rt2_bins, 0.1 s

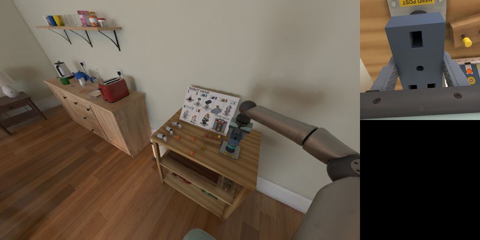R 632 157 944, 17 0 -99, 1 100 0, 58. Base. Camera 7 193 1485, 67 39 -63, 51 -86 0

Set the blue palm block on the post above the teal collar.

0 128 129 126 128 128 128 144 128 128 128
